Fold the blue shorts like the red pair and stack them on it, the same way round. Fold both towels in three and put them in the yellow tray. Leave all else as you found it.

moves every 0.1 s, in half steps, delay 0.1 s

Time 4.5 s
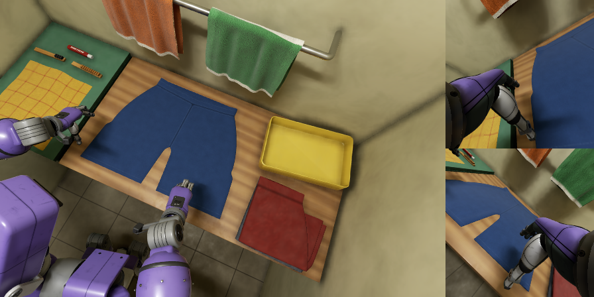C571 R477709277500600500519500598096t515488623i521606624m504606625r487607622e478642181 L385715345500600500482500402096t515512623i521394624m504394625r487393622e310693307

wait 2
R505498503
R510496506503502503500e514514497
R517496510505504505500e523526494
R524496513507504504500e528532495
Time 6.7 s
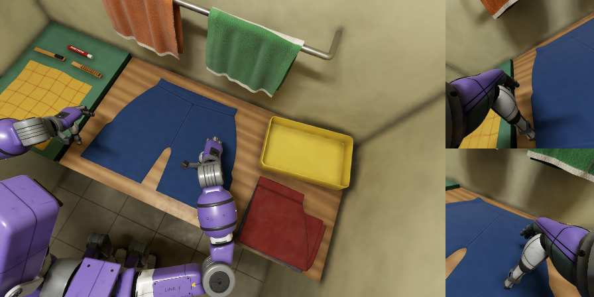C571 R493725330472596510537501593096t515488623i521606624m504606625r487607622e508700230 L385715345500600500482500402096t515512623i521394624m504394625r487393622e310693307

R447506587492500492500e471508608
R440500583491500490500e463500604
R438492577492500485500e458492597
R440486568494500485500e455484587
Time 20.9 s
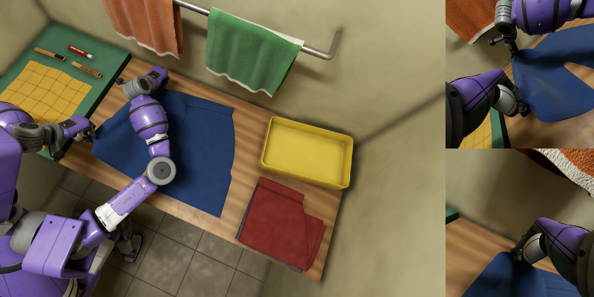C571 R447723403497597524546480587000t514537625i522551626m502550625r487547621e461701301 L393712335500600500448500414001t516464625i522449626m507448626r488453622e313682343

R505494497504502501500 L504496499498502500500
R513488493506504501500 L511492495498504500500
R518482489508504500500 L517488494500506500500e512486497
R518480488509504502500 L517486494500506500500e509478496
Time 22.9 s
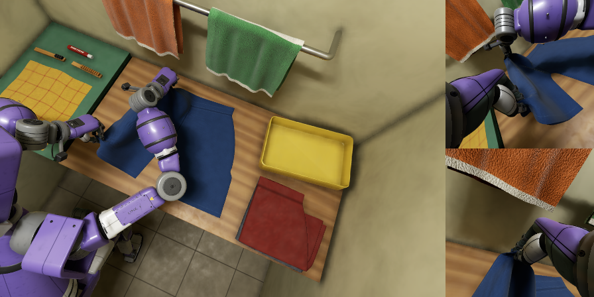C571 R459710396499590544556464575000t514537625i522551626m502550625r487547621e470701289 L405704331499600499437499422000t516464625i522449626m507448626r488453622e321674340

hold
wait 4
B500499500
B498496502
B496491504
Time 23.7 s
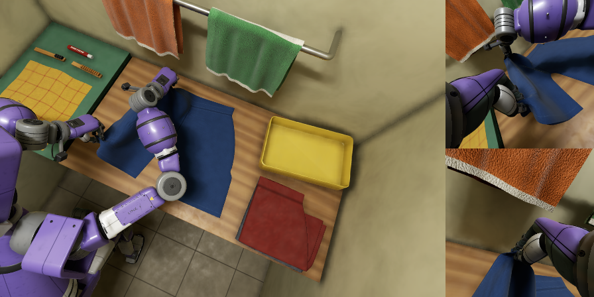C571 R459710396499590544556464575000t514537625i522551626m502550625r487547621e471701289 L405704331500600499437499422000t516464625i522449626m507448626r488453622e322674340

B494486507
B492481509
B491476511
B489472513
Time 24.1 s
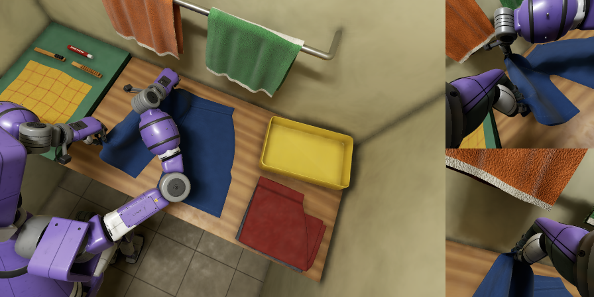C571 R461710394498590544554464576000t514537625i522551626m502550625r487547621e477701287 L409704328500600499439499421000t516464625i522449626m507448626r488453622e326674334

B488468515
B487467516
B486465517
B486464517
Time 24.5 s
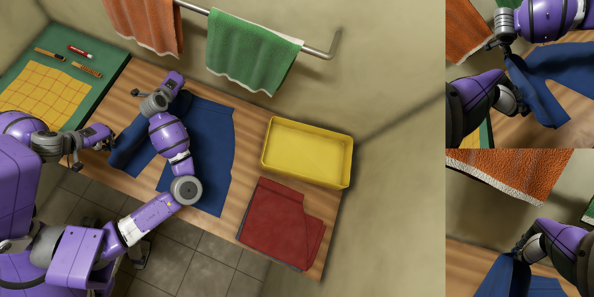C571 R466710391496590544551464578000t514537625i522551626m502550625r487547621e487701285 L417704323500600499443499418000t516464625i522449626m507448626r488453622e335674324

R502500500 B487465517
B487465517
B487467516
B488469514
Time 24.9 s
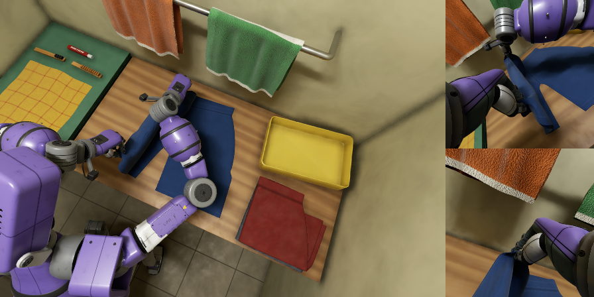C571 R472710389494590544546464581000t514537625i522551626m502550625r487547621e498701284 L427704317500600499447499415000t516464625i522449626m507448626r488453622e344674315

B489473512
B491477511
B493482509
B495486507
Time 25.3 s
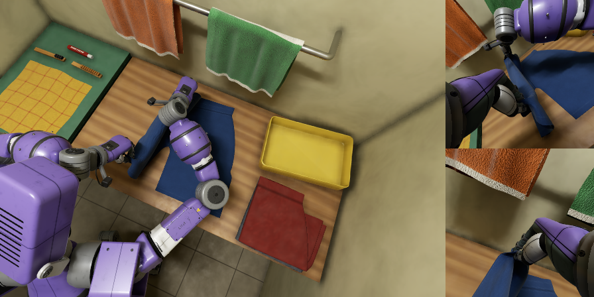C571 R477710386492590543543464583000t514537625i522551626m502550625r487547621e506701282 L434704313499600499450499413000t516464625i522449626m507448626r488453622e351674309

B496492504
hold
hold
hold
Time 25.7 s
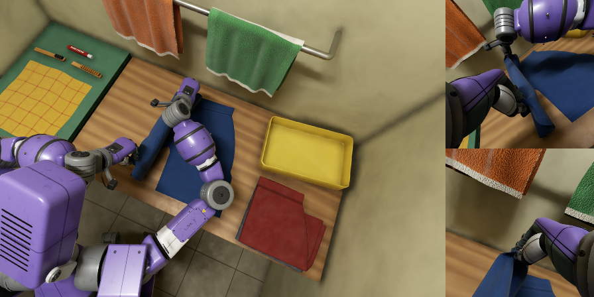C571 R478709386491590543543464583000t515537625i522551626m502550625r487547621e508701282 L436704312500600499451499413000t516464625i522449626m507448626r488453622e352674307

hold
hold
hold
hold
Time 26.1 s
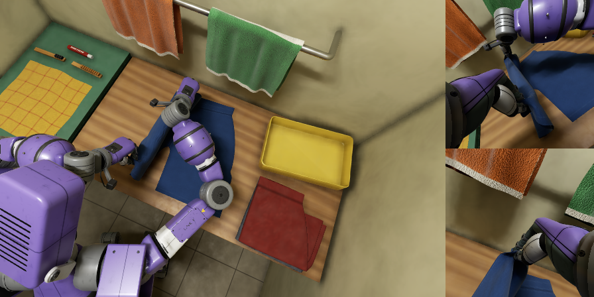C571 R478710386492590543543464583000t515537625i522551626m502550625r487547621e508701282 L436704312500600499451499413000t516464625i522449626m507448626r488453622e352674307

hold
B499496502
B496491504
B494485507
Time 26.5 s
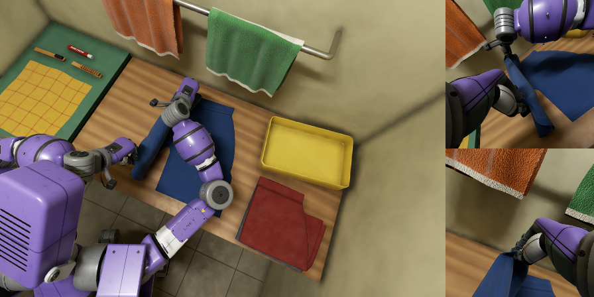C571 R478710386492590543542464583000t515537625i522551626m502550625r487547621e509701282 L436704312500600499452499413000t516464625i522449626m507448626r488453622e353674306

B492480509
B491476512
B490472513
B489469515
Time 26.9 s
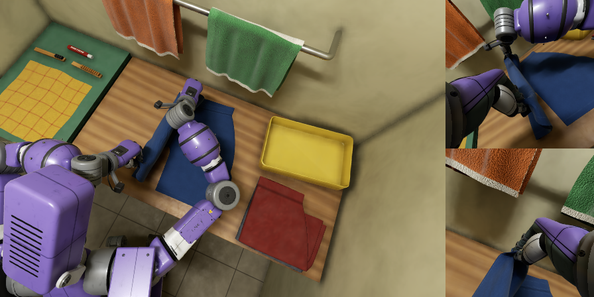C571 R482710384490590543540464584000t515537625i522551626m502549625r487547621e516701282 L442704309500600499454499411000t516464625i522449626m507448626r488453622e360674301

B487466516
B487466516
B487465517
B487464517
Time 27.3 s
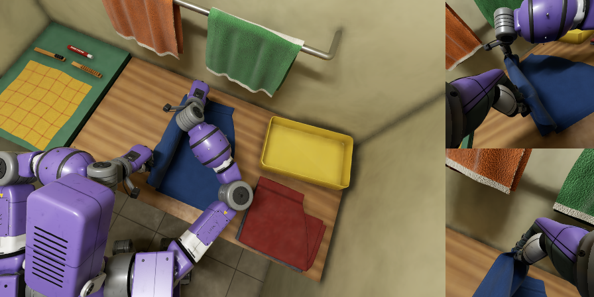C571 R488709382488590542536464586000t515537625i522551626m502549625r487547621e528701282 L452704306500600499459499409000t516464625i522449626m507448626r488453622e370674293

B487464517
B487466516
B488469515
B490473513
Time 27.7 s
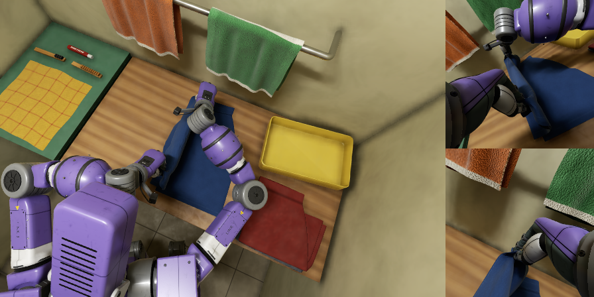C571 R495710381486590542531464588000t515537625i522551626m502549625r487547621e539701282 L463704302500600499463499407000t516464625i522449626m507448626r488453622e381674285

B491476512
B493481509
B495485507
B497491504
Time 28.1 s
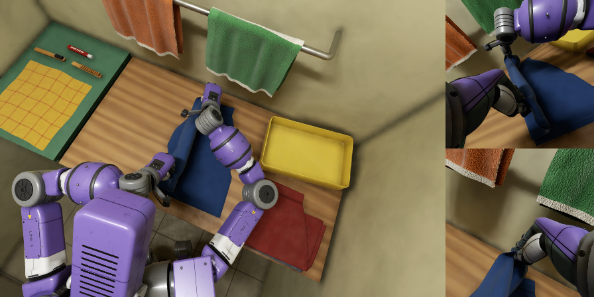C571 R499710380484590541528464589000t515537625i522551626m502549625r487547621e545701283 L469704300500600499466499406000t515464625i522449626m507448626r488453622e388674281

B498496502
hold
hold
hold
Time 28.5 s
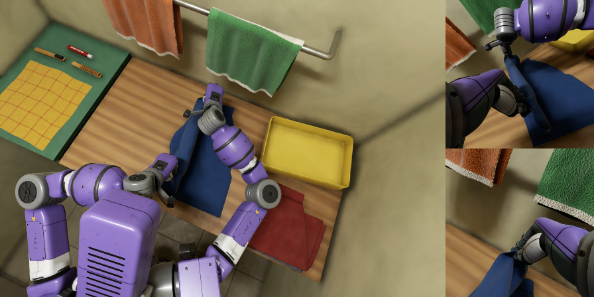C571 R499709380484590541528464589000t515537625i522551626m502549625r487547621e546701283 L470704300500600499467499406000t515464625i522449626m507448626r488453622e389674281

hold
hold
hold
R504506499499500504500 L500506500500504502500
R510512498498498507500 L502514500503508503500
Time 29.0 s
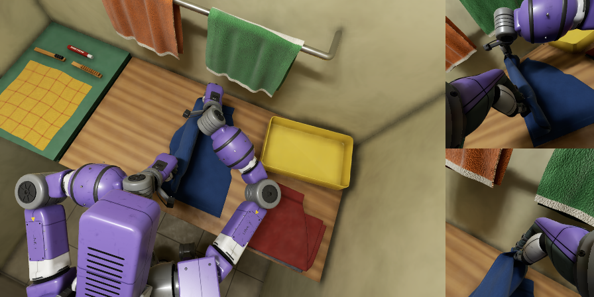C571 R499710380484590541528464589000t515537625i522551626m502549625r487547621e546701282 L470704300500600499467499406000t515464625i522449626m507448626r488453622e388674281

R516518496496496509500 L502520501503510505500
R517520496495496512500 L502522501504510507500
R517522496495498514500 L504524499504512507500
R517524496496498515500 L504526499504514507500
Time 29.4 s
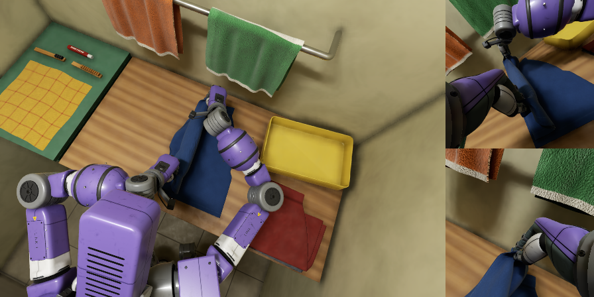C571 R502714379476589538528469591000t515537625i522551626m502549625r487547621e550703279 L471708300495600502459500409000t516464625i522449626m507448626r488453622e389676281

R517522496493496514500 L502524501504512507500
R517524496493496512500 L502524501504512507500
R516520496497498511500 L502520501504510507500
R512514497498498509500 L502516500503508505500
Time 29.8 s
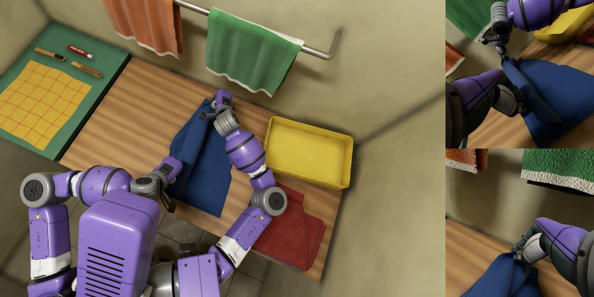C571 R505719378466588533529477593000t515537625i522551626m502549625r487547621e553705276 L471714301489599506451500413000t516464625i522449626m507448626r488453622e389678282

R506506499
R502502500499500502500
L498500500
hold
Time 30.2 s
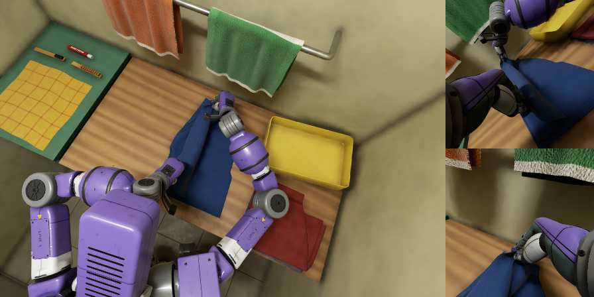C571 R507720377463587532529478593000t515537625i522551626m502549625r487547621e553705276 L471715301488599507449500414000t516464625i522449626m507448626r488453622e389679282

L500500500
hold
R498500500
R497500503 B499499500
R493500504 B498497500
R491500504 B497495500
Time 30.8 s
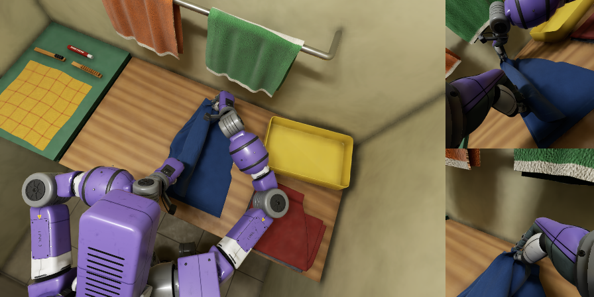C571 R506720378463587532529479593000t515537625i522551626m502549625r487547621e553705276 L471715301488599507449500414000t516464625i522449626m507448626r488453622e390679282

R489500505 B496494500
R485500506 B495493501
R482498509 B495491501
R480498509 B494490500
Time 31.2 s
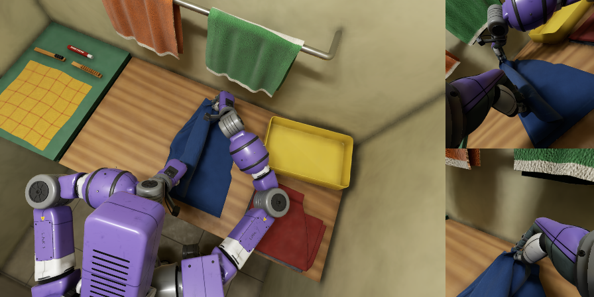C571 R506720377463587532529479593000t515537625i522551626m502549625r487547621e554705277 L474715299488599507449500414000t516464625i522449626m507448626r488453622e393679280

R478500511 B493489500
R476500510 B492488501
R476498510 B492488501
R474500510 B492487501
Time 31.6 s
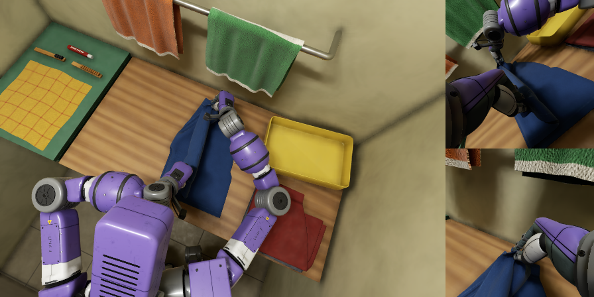C571 R506720377463587532529479593000t515537625i522551626m502549625r487547621e556706278 L480715297488599507449500414000t516464625i522449626m507448626r488453622e399679277

R472500513 B492487501
R472500513 B491486501
R474500512e481494515 B491487500
R472500513 B492487500
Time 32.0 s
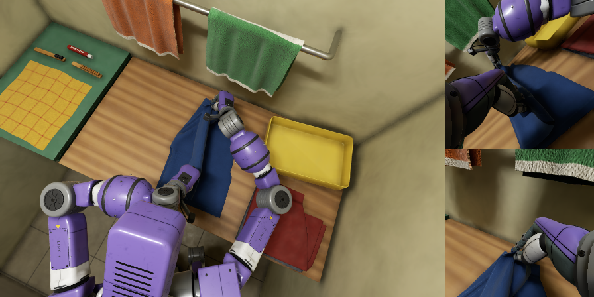C571 R506720377463587531529479593000t515537625i522551626m502549625r487547621e557706278 L486715294488599507449500414000t516464625i522449626m507448626r488453622e405679274

R476498510 B493488501
R476500510 B493488501
R478500511 B493489501
R482500509 B493490500
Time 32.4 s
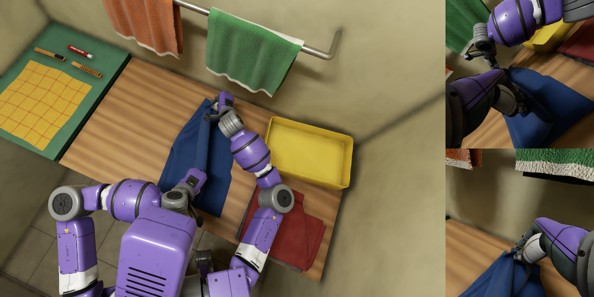C571 R506720377463587531529479593000t515537625i522551626m502549625r487547621e558705279 L491715292488599507449500414000t516464625i522449626m507448626r488453622e410679272

R482500509502502500500 B494492500
R483500508 B495493500
R487500507 B497494501
R493500504 B498495500
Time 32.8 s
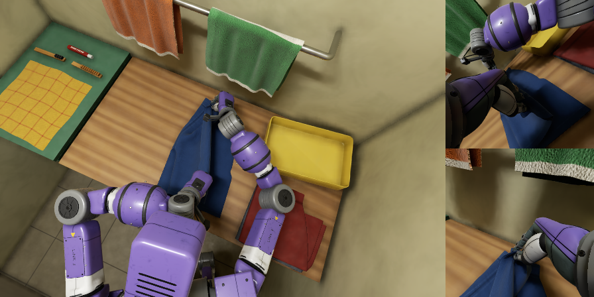C571 R506720377463587532529478593000t514537625i522551626m502549625r487547621e559705279 L495715290488599507450500414000t516464625i522449626m507448626r488453622e414679270

R495500503
B499499500
hold
hold
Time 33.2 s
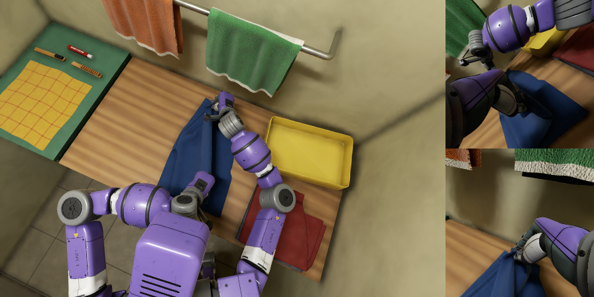C571 R506720377463587532529478593000t514537625i522551626m502549625r487547621e559705279 L496715290488599507450500414000t516464625i522449626m507448626r488453622e415679270

hold
hold
R500500500 L500500500
R498500500 L498500500
R497502503499500504500 L495502503500502502500
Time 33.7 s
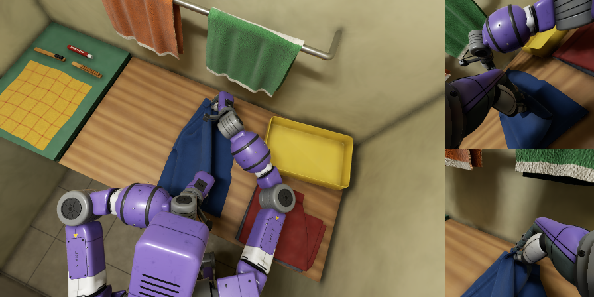C571 R506720377463587532529478593000t514537625i522551626m502549625r487547621e559705279 L496715290488599507450500414000t516464625i522449626m507448626r488453622e414679270

R493504506498498507500 L493504506503502505500
R490506509498498509500 L489508507504502507500
R487508507498498511500 L487508507504504507500
R489510507499498513500 L488510509504504507500
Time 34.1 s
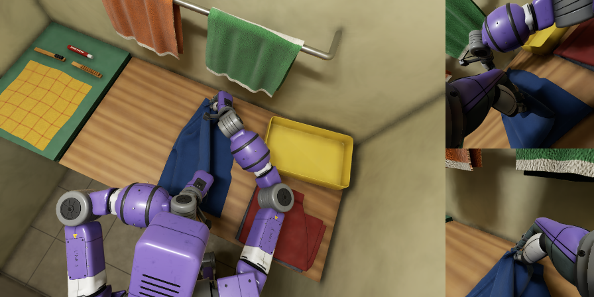C571 R504721378458585530529481594000t514537625i522551626m502549625r487547621e557706280 L494716292484598510448500414000t516464625i522449626m507448626r488453622e413679270

R491510506497496513500 L490512509504504509500
R493514506497496513500 L491516506504504509500
R495514505497496513500 L495516505506502509500
R499516502497496513500 L495518505506502507500
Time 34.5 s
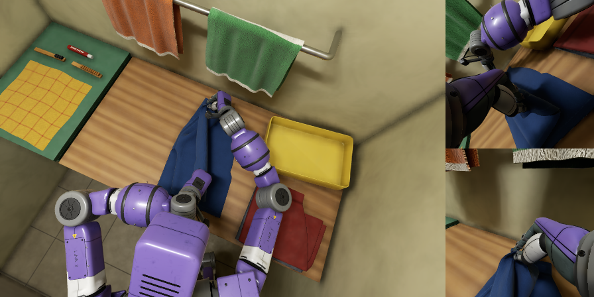C571 R501724379449581527528486595000t514537625i522551626m502549625r487547621e557709280 L492719293478597514446500416000t516464625i522449626m507448626r488453622e414679270

R500516502497496513500 L497520505504502507500
R500518502497496513500 L497522505504500507500
R500518502497496513500 L499520502506500507500
R500518502498496511500 L498520500505500505500
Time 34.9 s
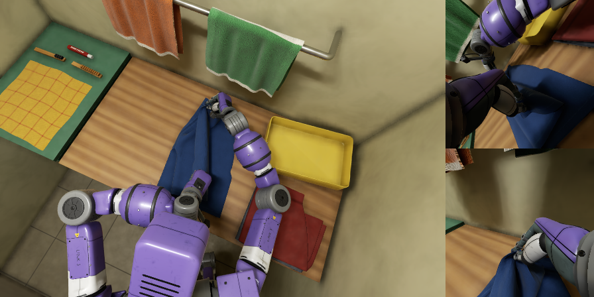C571 R501728380439576523526492596000t514537625i522551626m502549625r487547621e557711279 L491724295472594518445500416000t516464625i522449626m507448626r488453622e415680270

R500518502498496509500 L499520502503500505500
R500516500498498509500 L499518502503500505500
R500512500498498507500 L500514500
L502508500500500502500
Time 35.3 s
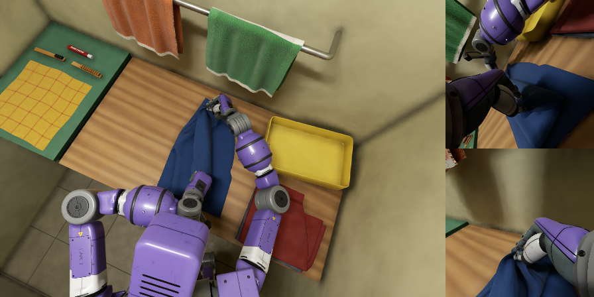C571 R501731380434572520524495597000t514537625i522551626m502549625r487547621e557714278 L490728295469593521445500416000t516464625i522449626m507448626r488453622e416682271

R500500500500500502500 L500502500
hold
hold
hold
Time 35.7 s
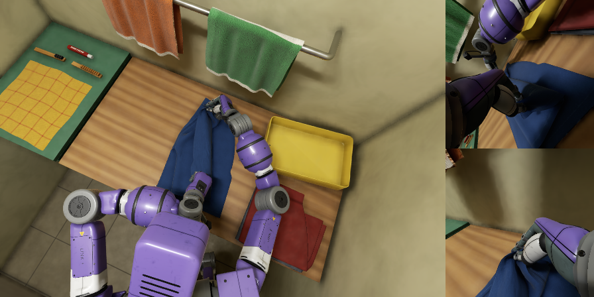C571 R501731380433572520524495597000t514537625i522551626m502549625r487547621e557714278 L490728295469593521445500416000t516464625i522449626m507448626r488453622e416682271

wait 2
L500498500
R496494501501502498500 L494490501
R492488502503504497500 L487480505502498500500
R490484502503506497500 L483474506e482482494
R490482502503506495500 L479470507501498498500e482480492
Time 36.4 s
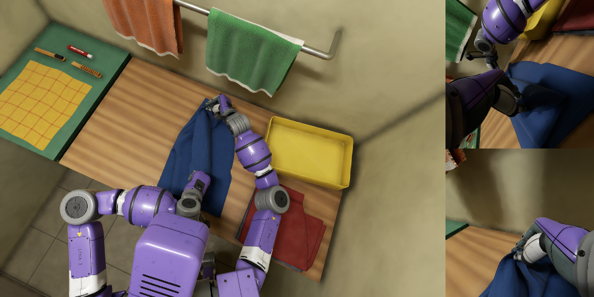C571 R500729380435573523527493596000t514537625i522551626m502549625r487547621e557713279 L488725296469593521446501416000t516464625i522449626m507448626r488453622e414680270

R486480503505506495500 L477468508501498498500e475482492
R487480505505508495500 L475466508502498500500
R487478505505508495500 L474462510504498499500
R485478506505508495500 L472462511
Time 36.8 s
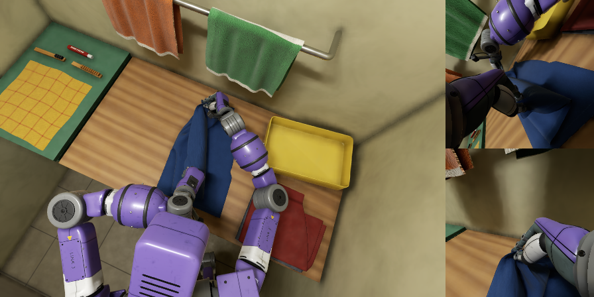C571 R497724381440574530532488594000t514537625i522551626m502549625r487547621e555711280 L482716298470593523448504415000t516464625i522449626m507448626r488453622e408676268

R483476506505508495500 L472458511501498498500
R483476504507510494500e488486509 L468456514503496497500
R483478506506510492500 L466458514
R481478507506510492500 L466458512504498499500
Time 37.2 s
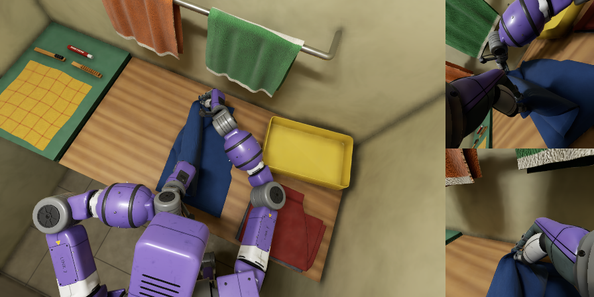C571 R493719383446576538538482591000t514537625i522551626m502549625r487547621e551709282 L475707301471593524449506414000t516464625i522449626m507448626r488453622e402673265

R479478507507510494500 L466456514504496499500
R481478507505508495500 L466458514504496499500
R481480507505508495500 L464458515504498499500
R482482509505508495500 L464460515504498501500e475482481
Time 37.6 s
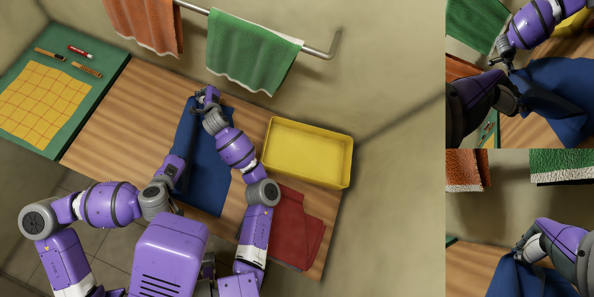C571 R490715384452576543542477588000t514537625i522551626m502549625r487547621e546707284 L468699304471592526451509413000t516464625i522449626m507448626r488453622e396670261

R480482509503508497500 L464460515504496501500e477480481
R482482509503506497500 L464462515504496501500
R481482507503506497500 L467464516506498501500
R482484509503506495500 L467466516504498501500
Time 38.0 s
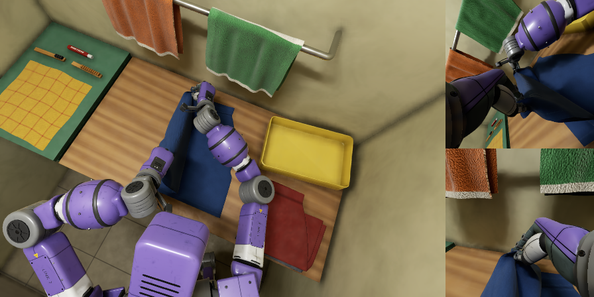C571 R485711386456576548546474585000t514537625i522551626m502549625r487547621e541704286 L460690307470591529453512413000t516464625i522449626m507448626r488453622e391667258

R482488509503506497500 L468468514504498501500
R483488508503506497500 L470468513504498501500
R485488508501506498500 L472472513504498501500
R485490508501504498500 L474476512
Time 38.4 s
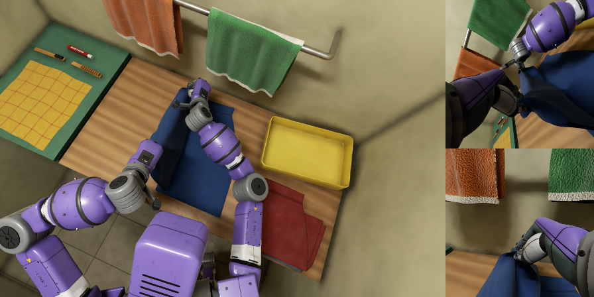C571 R482708388460576551549471582000t514538625i522551626m502549625r487547621e535702287 L454683310469590531454514412000t516464625i522449626m507448626r488453622e388666255

R487492505503504497500 L476480510502498500500
R489492505 L482482509502498500500
L489488505
hold
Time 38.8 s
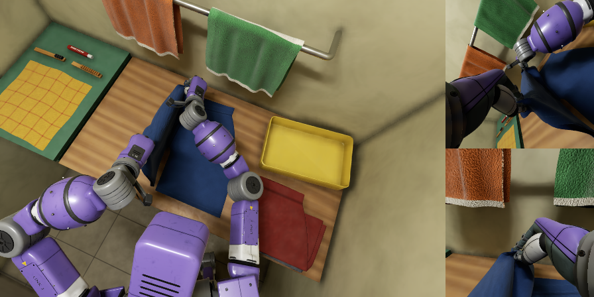C571 R479707389462576553550469581000t514538625i522551626m502549625r487547621e532701288 L449680312469589532455515412000t516464625i522449626m507448626r488453622e386665253

hold
hold
hold
hold
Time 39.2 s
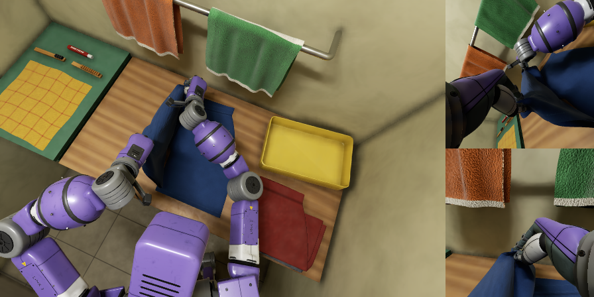C571 R480707389462576553550469581000t514538625i522551626m502549625r487547621e532701288 L449680312468589532455515412000t516464625i522449626m507448626r488453622e386665253

hold
hold
hold
hold
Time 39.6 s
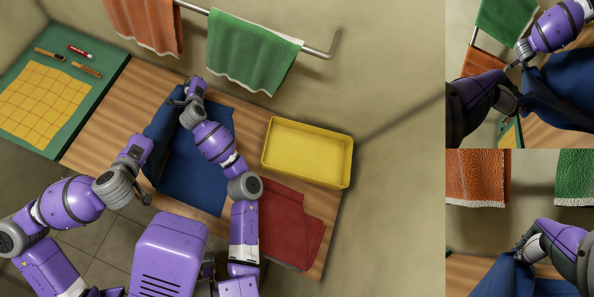C571 R480707389462576553550469581000t514538625i522551626m502549625r487547621e532701288 L449680312468589532455515412000t516464625i522449626m507448626r488453622e386665253

hold
hold
hold
hold
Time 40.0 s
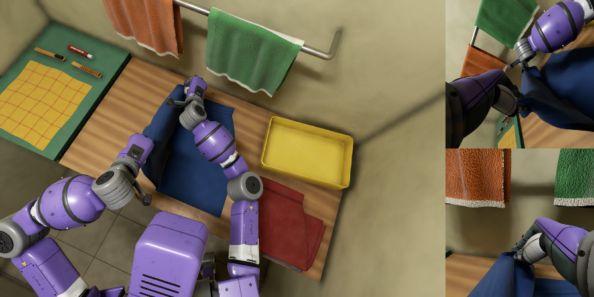C571 R480707389462576553550469581000t514538625i522551626m502549625r487547621e532701288 L449680312468589532455515412000t516464625i522449626m507448626r488453622e386665253

hold
hold
hold
hold
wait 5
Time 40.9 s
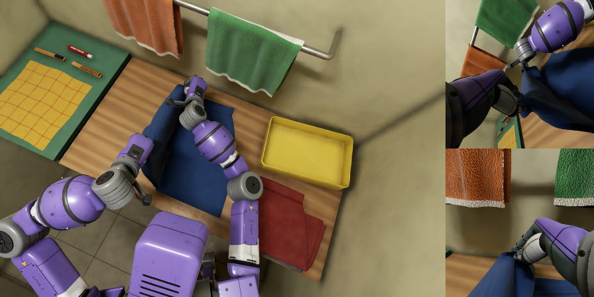C571 R480707389462576553550469581000t514538625i522551626m502549625r487547621e532701288 L449680312468589532455515412000t516464625i522449626m507448626r488453622e386665253

hold
hold
R499500502 L492506502
R497500503500502500500 L483516506498498499500
R494500501 L478522510496498499500
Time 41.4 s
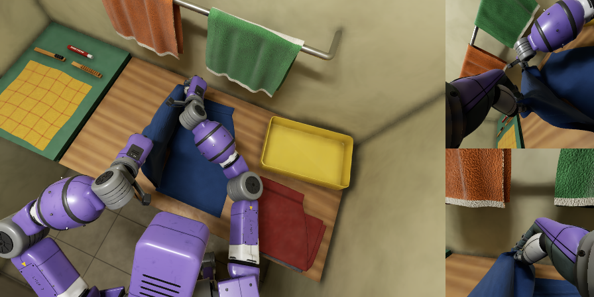C571 R479707390462576553551469581000t514538625i522551626m502549625r487547621e531701288 L448681313469590531456515412000t516464625i522449626m507448626r488453622e385667253

R494500501 L480524509496498499500
R497502503 L482526509496498499500
L483530508495498497500e486510493
R498502500 L489532505493498498500e489512497
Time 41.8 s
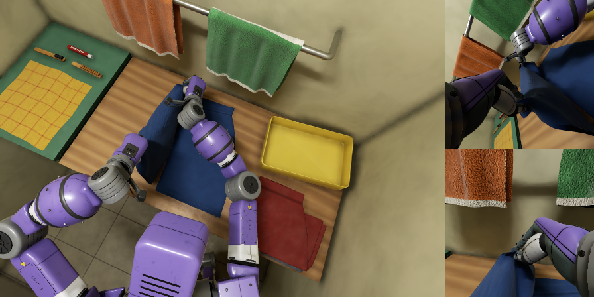C571 R478707390462576553551469580000t514538625i522551626m502549625r487547621e530701288 L444687315469591527457512411000t516464625i522449626m507448626r488453622e382670252

R498502500 L494534501494500499500e492516500
R500502500 L501540498494502501500
R504504499498498500500 L509544494494502501500
R508504498499496502500 L517542492494504501500
